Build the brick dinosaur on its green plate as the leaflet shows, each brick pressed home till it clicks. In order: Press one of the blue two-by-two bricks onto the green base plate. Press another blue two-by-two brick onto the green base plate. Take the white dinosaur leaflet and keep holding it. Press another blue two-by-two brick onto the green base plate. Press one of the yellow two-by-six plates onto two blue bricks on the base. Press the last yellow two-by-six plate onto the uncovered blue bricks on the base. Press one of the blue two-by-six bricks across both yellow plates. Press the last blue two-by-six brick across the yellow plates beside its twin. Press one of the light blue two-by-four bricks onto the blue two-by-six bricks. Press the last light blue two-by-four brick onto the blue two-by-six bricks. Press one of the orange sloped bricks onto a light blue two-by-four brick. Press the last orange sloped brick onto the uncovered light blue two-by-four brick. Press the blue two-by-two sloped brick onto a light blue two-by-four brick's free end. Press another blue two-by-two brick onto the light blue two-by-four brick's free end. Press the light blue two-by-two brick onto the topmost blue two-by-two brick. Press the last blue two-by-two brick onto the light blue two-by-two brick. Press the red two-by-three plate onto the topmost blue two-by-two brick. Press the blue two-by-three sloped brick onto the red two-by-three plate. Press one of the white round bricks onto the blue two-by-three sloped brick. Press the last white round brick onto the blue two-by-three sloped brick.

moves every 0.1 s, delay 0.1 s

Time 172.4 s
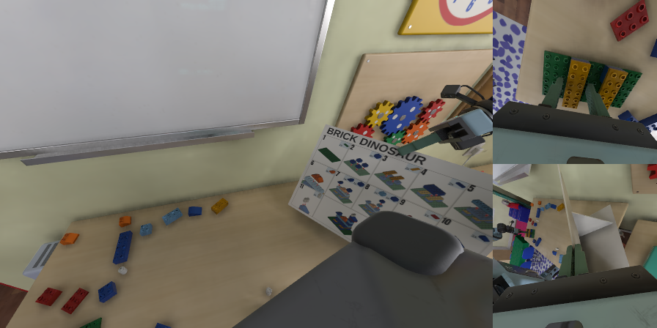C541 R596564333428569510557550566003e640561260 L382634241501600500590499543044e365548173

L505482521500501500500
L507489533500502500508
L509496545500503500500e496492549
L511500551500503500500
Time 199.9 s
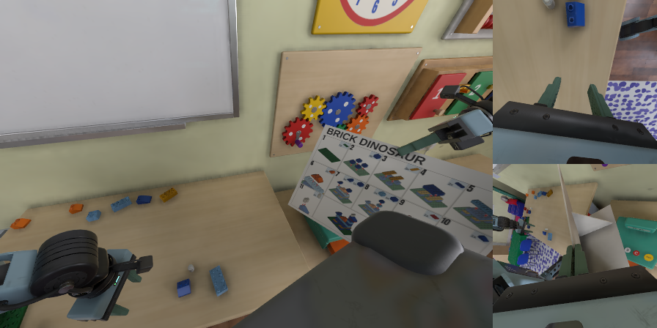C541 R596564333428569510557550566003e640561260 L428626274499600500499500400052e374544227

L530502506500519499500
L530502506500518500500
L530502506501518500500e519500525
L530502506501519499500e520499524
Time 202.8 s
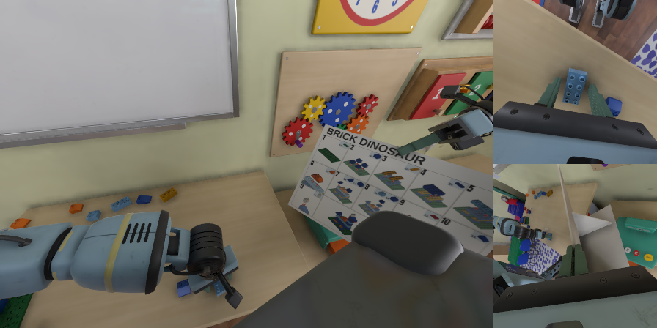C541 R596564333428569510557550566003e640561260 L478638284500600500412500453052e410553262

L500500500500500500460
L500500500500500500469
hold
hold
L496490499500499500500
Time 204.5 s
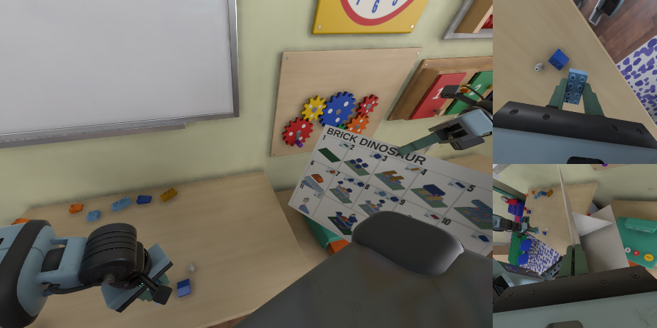C541 R596564333428569510556550566003e640561260 L439626276500600500436500423031e380542236

L447496490500485501500e479493459
L447497490499484501500
L448497490499484500500
L447496490500485500500
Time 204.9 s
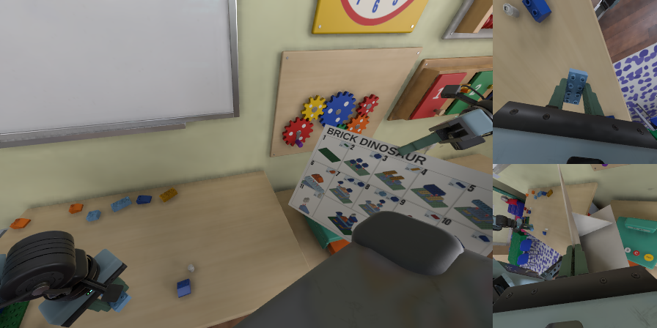C541 R596564333428569510557550566003e640561260 L416624272500600500456500410031e370540218

L447496491500485501500
L447496491500485501500e493498466
L448496491500485500500e495498469
L448496490500485500500e497500474
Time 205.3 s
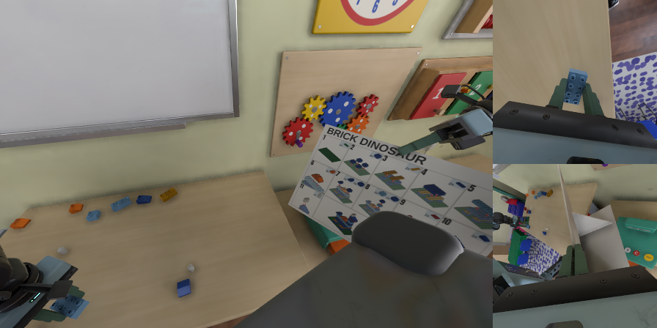C541 R596564333428569510557550566003e640561260 L394622268500600500477500403031e365541201

L448497490500485501500e498501477
L447496490500485501500e499501481
L447497490500484500500e499503485
L447498490500484500500e500501488
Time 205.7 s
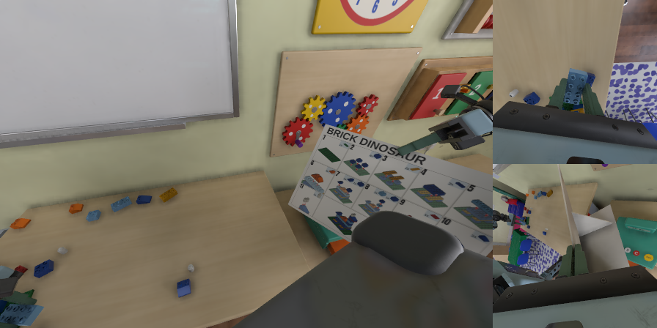C541 R596564333428569510556550566003e640561260 L371621263500600500500500400031e364541191

L448499490500485501500
L447497492500485501500
L448502490499485500500
L451499491500486501500
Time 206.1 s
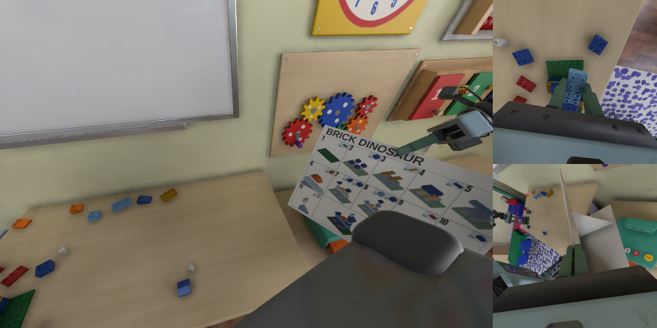C541 R596565333428569510556550566003e640562260 L348621259501600500523500403031e364543188

L456501491500487501500
L467503494500490501500
L478505497500494501500
L490504499
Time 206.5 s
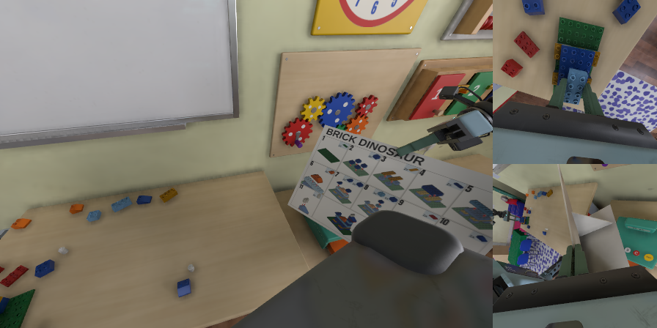C541 R596565333428569510557550566003e640562260 L329621256500600500541500409031e364545191

L497501499500499500500
hold
hold
hold
hold
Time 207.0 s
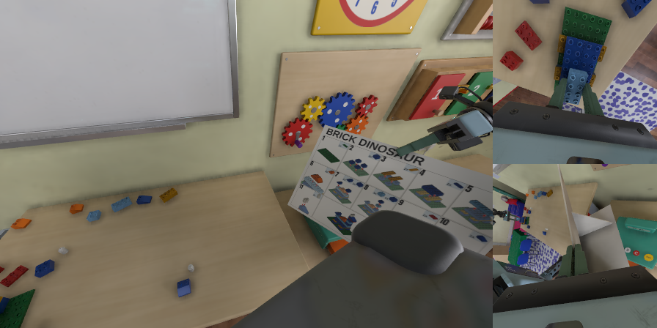C541 R596565333428569510556550566003e640562260 L327622255500600500544500410031e364545192

hold
L500503500501500500500
L501506500
L501506499
L500504500
L500504500
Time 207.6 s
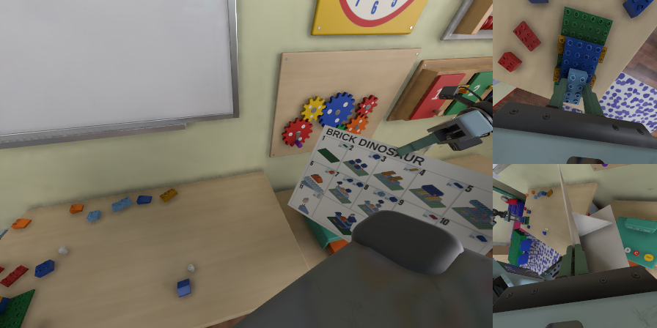C541 R596565333428569510557550566003e640562260 L327624255500600501544500410031e364546191

L500504500
hold
L500503500
L500503500500500499500
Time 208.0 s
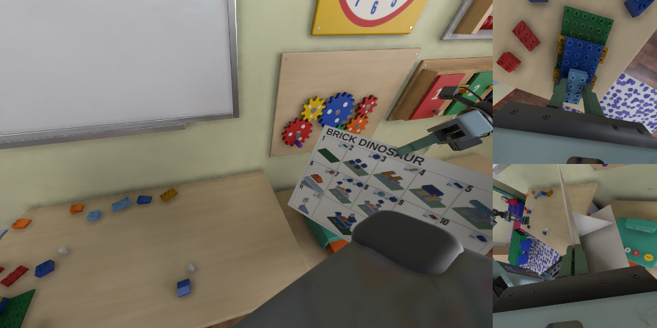C541 R596565333428569510556550566003e640562260 L327625255500600501544501410031e364546192

hold
hold
L500507500
L500511500
L500514500
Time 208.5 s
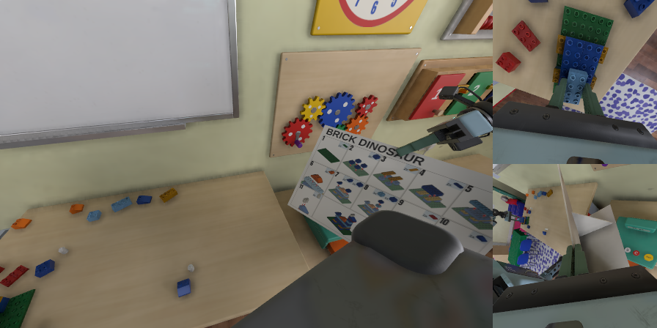C541 R596565333428569510556550566003e639562260 L327625255501600501544500410031e364547192

L500515500
L500514500
L500513500
L500508500
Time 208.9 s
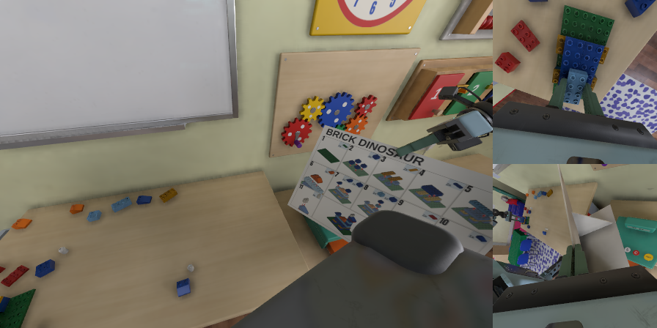C541 R596565333428569510556550566003e639562260 L326626256501600501544501410031e363547193

L500502500e500496499
L500501500
hold
L500501500500500500500
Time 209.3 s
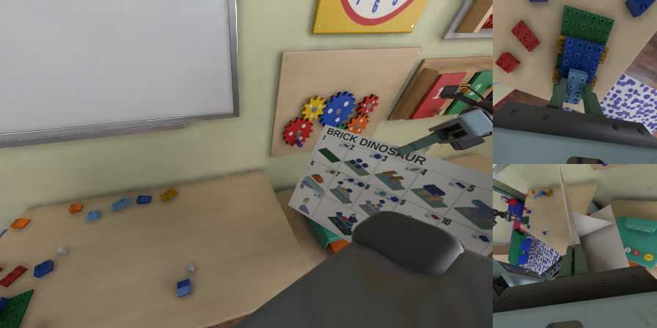C541 R596564333428569509557550566003e640561260 L327625255501600501544501410031e364545192

hold
L500501500500500500513
hold
hold
hold
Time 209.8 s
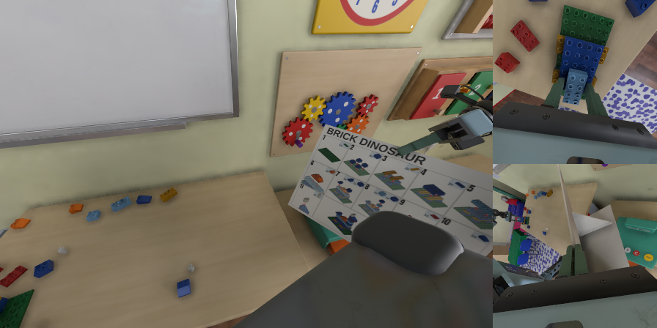C541 R596564333428569510556550566003e640561260 L327625255501600501544501410044e364545192

hold
hold
L501489501
L504479503
L514479509501499498500
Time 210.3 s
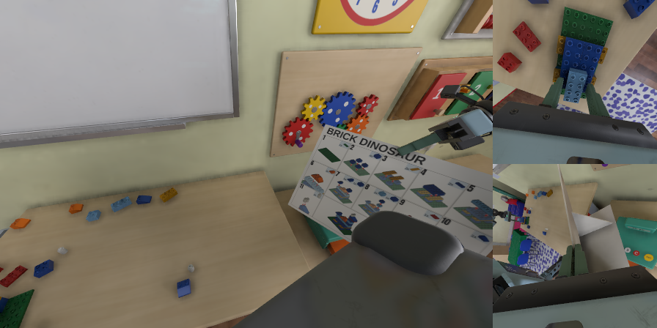C541 R596564333428569510557550566003e640561260 L328622255501600501544501410044e364545191

L525487516501498497508
L535494524501498496500
L542499529502498495500
L546501531503497494500e501497514
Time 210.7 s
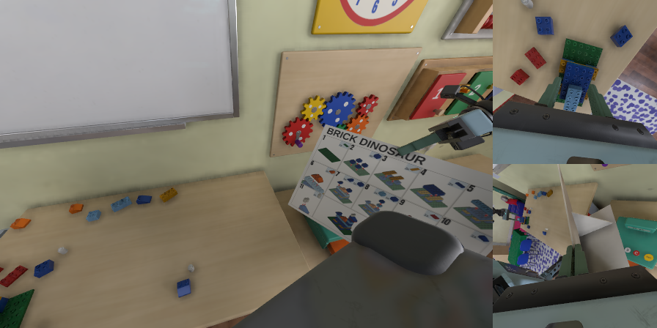C541 R596564333428569510557550566003e640561260 L339617263505600503546500411052e364543192

L546502531503497495500e502496516
L546502531503497495500e502499519
L546502532503497494500e503500519
L547504531503497494500
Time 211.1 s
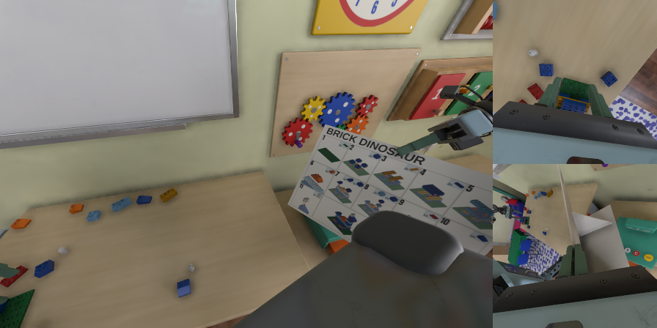C541 R596564333428569510557550566003e640561260 L359618277512599508550501413052e365542199

L546502532503497495500
L546503531503497495500
L545502531503497495500
L545503531503497495500e508501527
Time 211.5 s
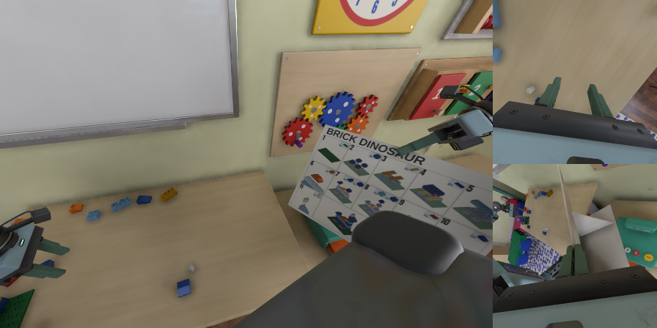C541 R596564333428569510557550566003e640562260 L379619291519597513554500416052e367543209

L546502532504497495500e510499529
L546502531504497495500
L545502531504497495500
L545504531503497495500
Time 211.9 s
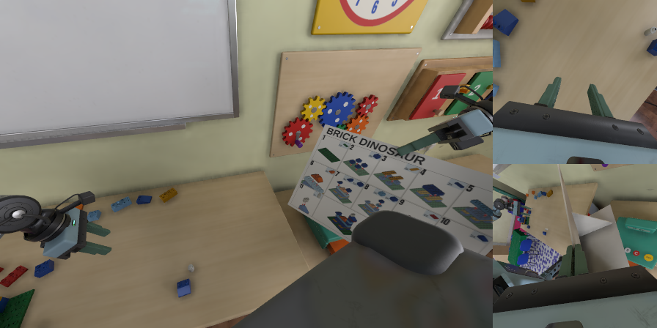C541 R596564333428569510556550566003e640562260 L399620304526595519558500418052e371544221

L545502532503497495500
L545502532504497495500
L545502532504497496500e519504528
L545502531504497496500e522504530
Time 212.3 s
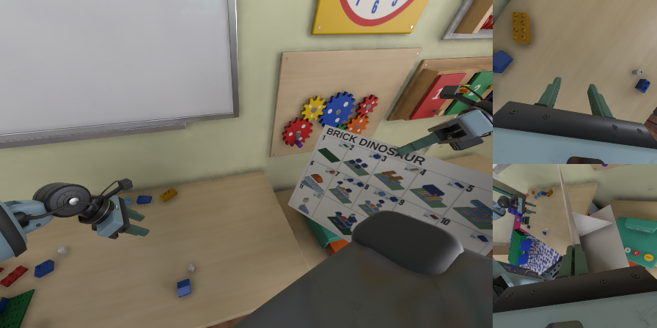C541 R596564333428569510557550566003e640562260 L419621318531592524561500421052e378547234

L545502531504498495500e524506530
L545502531504498495500e525508527
L543502530504497496500
L538501527504497496500
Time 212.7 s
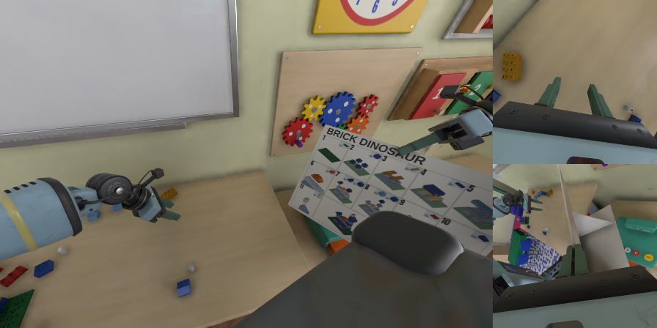C541 R596564333428569510557550566003e640561260 L438622332537588530564500423052e388549246

L530501521503498497500
L520500514
L511500508501499499500
L504500503
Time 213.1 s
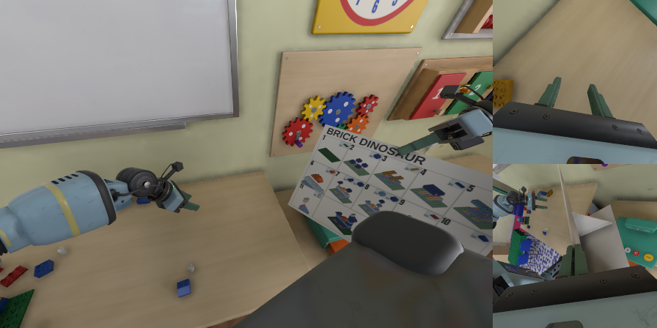C541 R596564333428569510557550566003e640561260 L449622339539586534566500425052e397552254

hold
L500500500
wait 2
B502503500
B505507500
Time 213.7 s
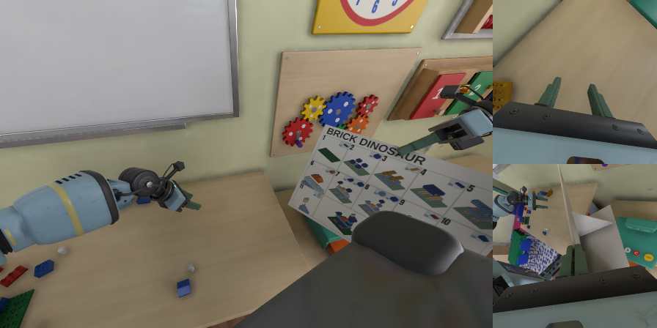C541 R596564333428569510556550566003e640561260 L450623340539585535567500425052e398553255

B508511500
B510515500
B513520500
B516524500
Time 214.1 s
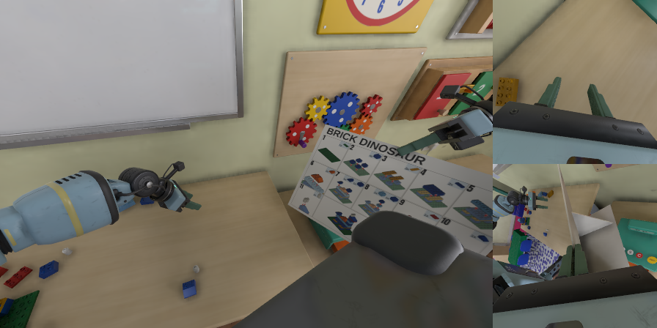C541 R596564333428569510556550566003e640561260 L450623340539585535567500425052e398553255

B518527500
B520530500
B522533500
B523535500
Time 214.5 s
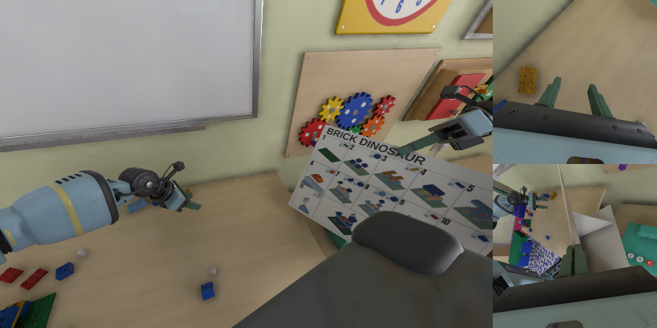C541 R596564333428569510556550566003e640561260 L450623340539585535567500425052e398553255

B524536501
B525537501
B525538500
B525538500
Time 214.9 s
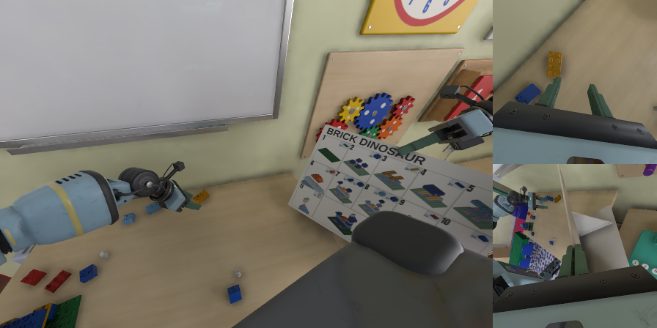C541 R596564333428569510556550566003e640562260 L450623340539585535566500425052e398553255

B525537500
B524535500
B523534500
B521532500
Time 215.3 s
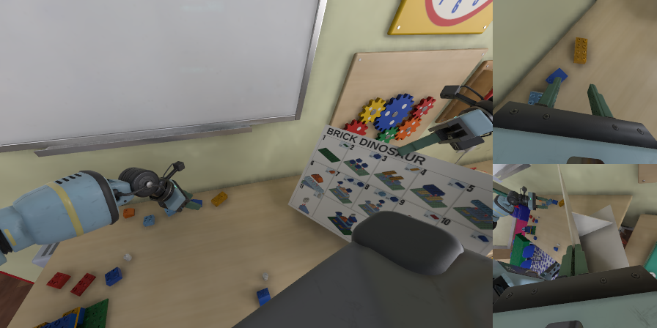C541 R596564333428569510557550566003e640561260 L451623340539585535566500425052e399553255

B519529500
B517526500
B515522500
B512518500
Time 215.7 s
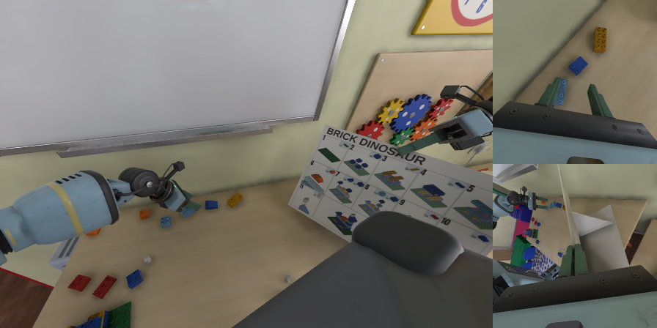C541 R596564333428569510557550566003e640561260 L451623340539585535566500425052e399553255

B509514500
B507510500
hold
hold
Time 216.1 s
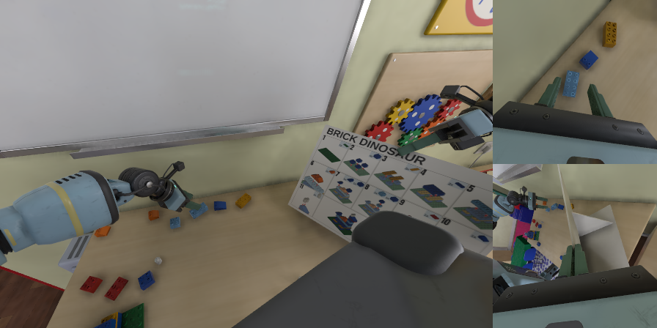C541 R596564333428569510557550566003e640561260 L451623340539585535566500425052e398553255

hold
hold
hold
hold
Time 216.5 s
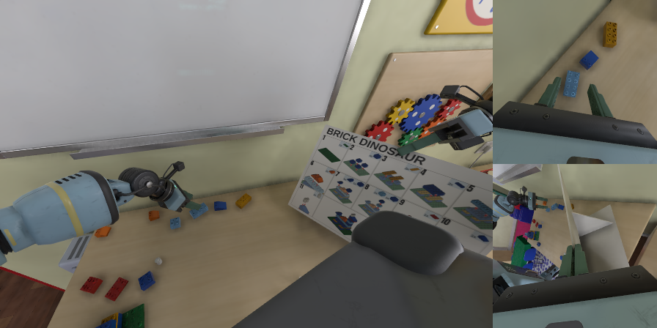C541 R596564333428569510556550566003e639561260 L450623340539585535566500425052e398553255

hold
hold
L500508500
L500515500
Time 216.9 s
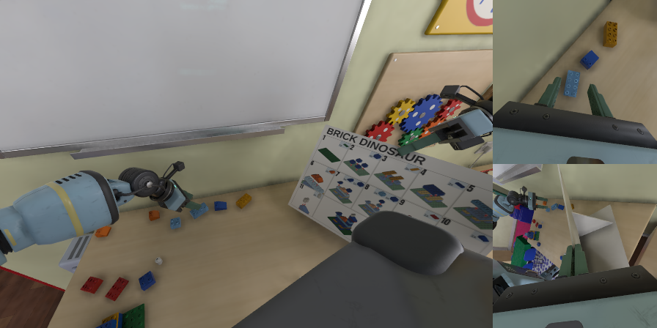C541 R596564333428569510556550566003e640561260 L450623340539585535566500425052e398553255

L500516500
L500510501
L500505500
hold
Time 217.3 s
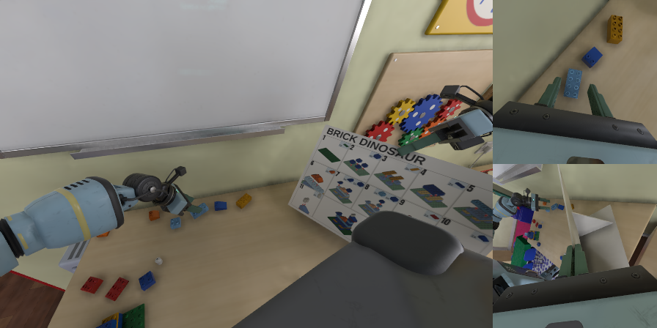C541 R596564333428569510557550566003e640561260 L450628341539585535566500425052e399556255

hold
hold
hold
L501510502500499500500
L502520504
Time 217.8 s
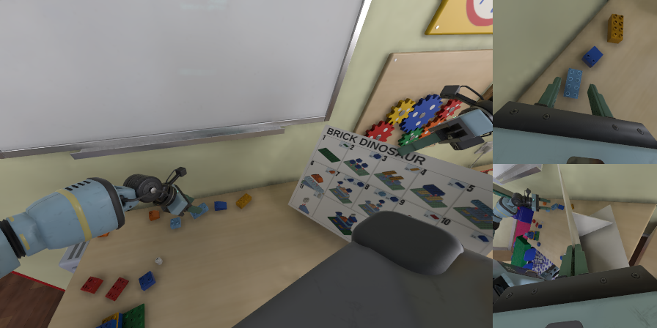C541 R596564333428569510557550566003e640561260 L450629341539585535567500425052e399557255

L502521503
L501515502
L500508500
hold
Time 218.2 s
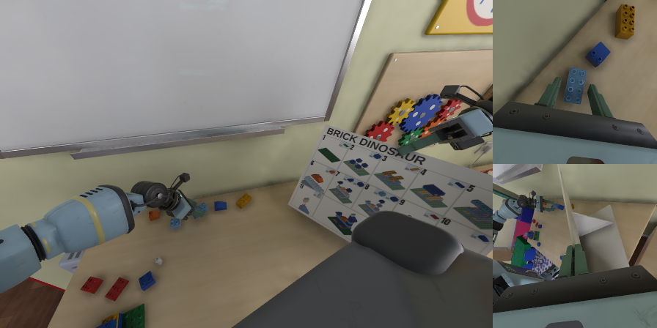C541 R596564333428569510557550566003e640561260 L451637342539585535567500426052e403562256

hold
L500500500500499500460
L500500500500500500460
L500500500500500500460
L500500500500500500468
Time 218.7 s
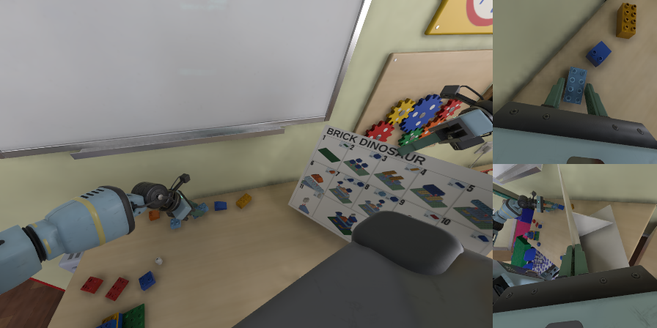C541 R596564333428569510557550566003e640561260 L451637342539585535567500426032e403562256

hold
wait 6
L501500500
hold
hold
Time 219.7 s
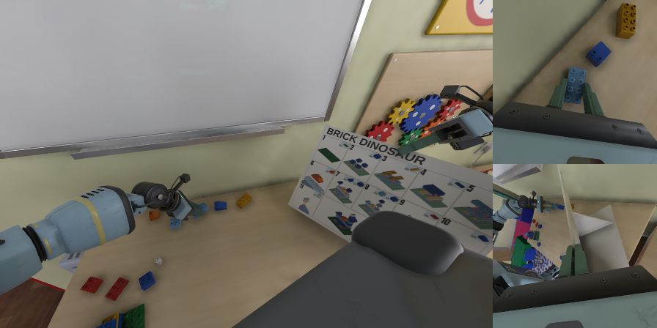C541 R596564333428569510557550566003e640561260 L451637342539585535567500426031e403562256

hold
L499489499
L498478497
L495474488500501500500
L493478477500502500500
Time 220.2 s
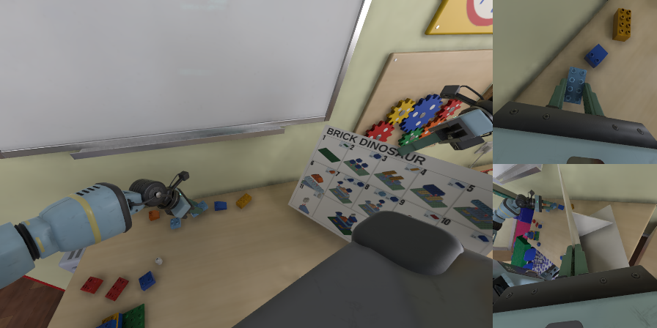C541 R596564333428569510556550566003e640561260 L451632341538585535567500426031e401559256

L487483464500503500500
L484488454500505499500
L483491449500505499500e465484465
L483492448499505500500
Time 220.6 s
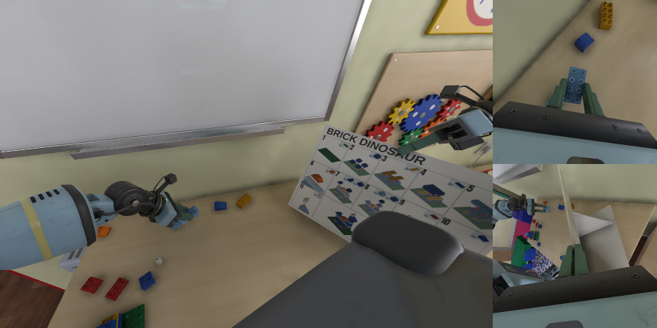C541 R596564333428569510556550566003e640561260 L446625327540585534564501423031e388551246

L483491448499505500500
L482492448499506500500
L482492448500506500500
L482492448500505500500
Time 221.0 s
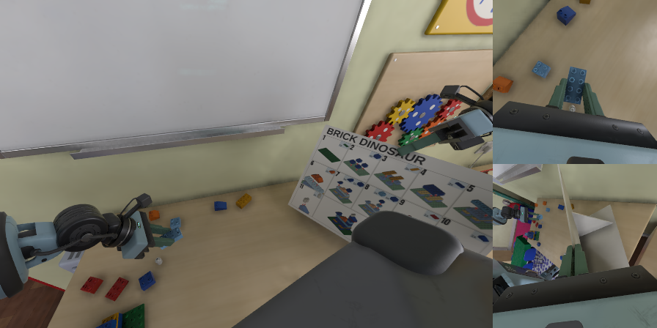C541 R596564333428569510556550566003e640561260 L439621305542585531558500419031e375546229

L482492448499505500500e481493451
L482491449499505500500e485494450
L482492449499505500500e488498447
L483493449500505500500e491501443
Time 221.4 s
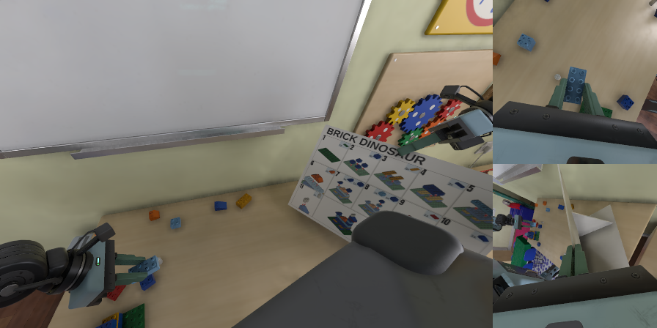C541 R596564333428569510556550566003e640562260 L431618283544585528552500415031e366543208

L485495454500505499500e495502447
L487496461499504499500
L489497472499503500500
L492499479
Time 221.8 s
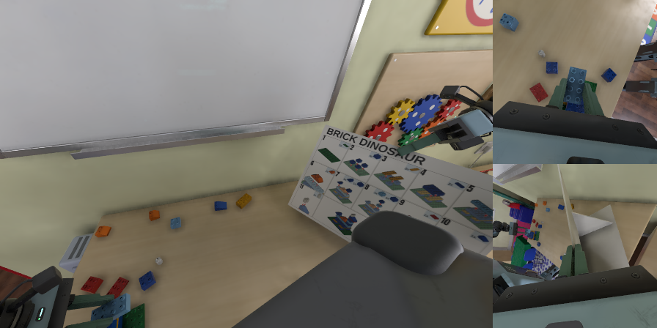C541 R596564333428569510557550566003e640562260 L425615263547585525547500412031e364544185

L494501482500502500500
L494502483500502500500
L496502490
hold
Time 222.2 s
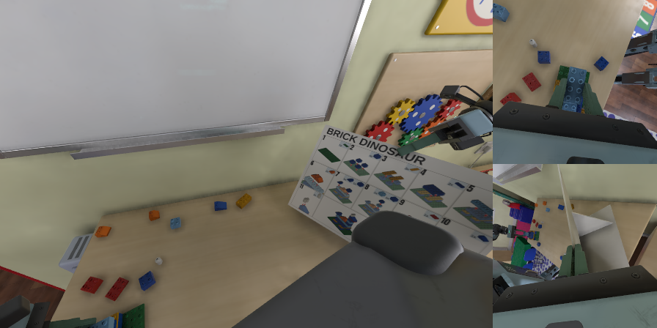C541 R596564333428569510556550566003e640561260 L422615254547585523544500410031e365546175

L500500500
hold
hold
hold
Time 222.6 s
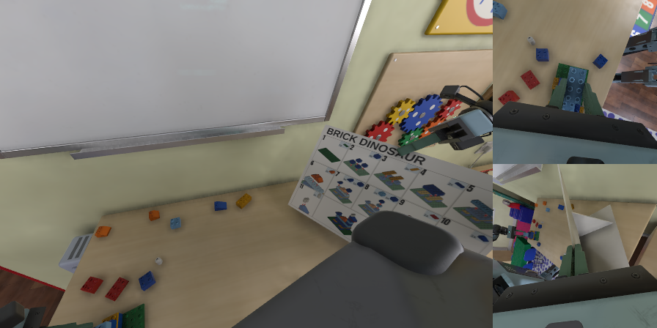C541 R596564333428569510557550566003e640561260 L421615254547585523544500410031e365546174

hold
L499505501500501500500
L498511502500501501500
L499515501
L500516500
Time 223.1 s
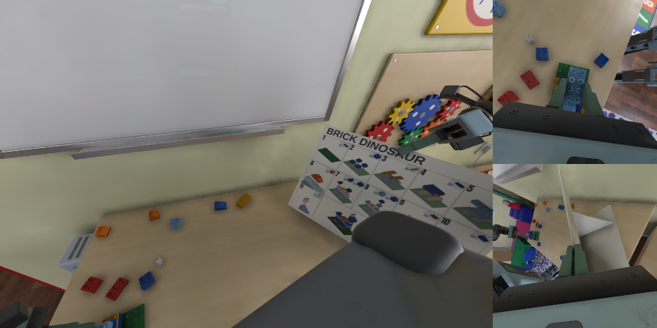C541 R596564333428569510556550566003e640561260 L421617254547585523543500410031e365546175

L500513499
L499508500
L499504500
L499503500
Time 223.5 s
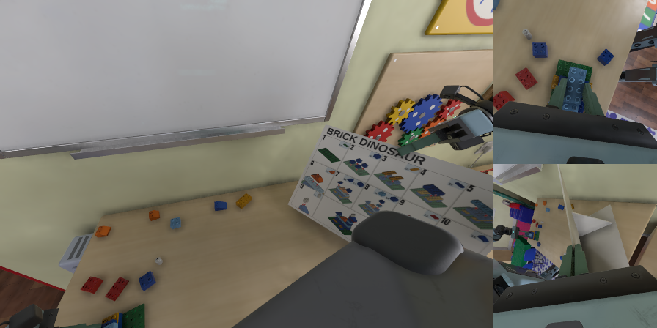C541 R596564333428569510557550566003e640561260 L421623254547586523543500410031e365548177

L500503500
L501503500
L501503500
hold
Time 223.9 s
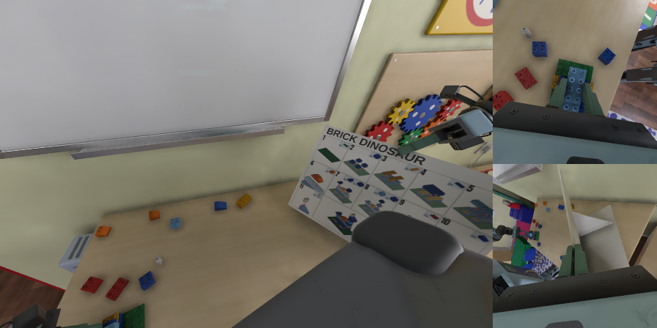C541 R596564333428569510556550566003e640561260 L421624254546586523543500410031e365548177

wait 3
L501507500
L501511500499500501500
L502512500
L502513500
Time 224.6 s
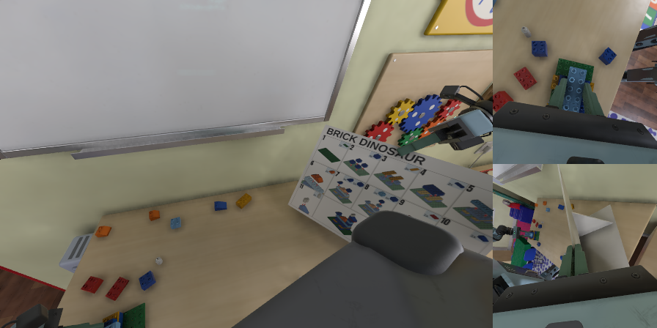C541 R596564333428569510556550566003e640562260 L421625255546586523543501410031e364548178

Le499500509
L502512500
L501507499499500501500
L500502499499500500500
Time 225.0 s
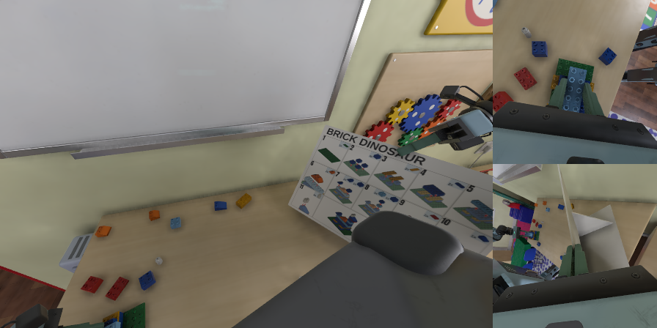C541 R596564333428569510557550566003e640561260 L421625255547585523543501410031e364547179

L500501499
L500501499
L500501499500500500500
hold
L500501499500500500513
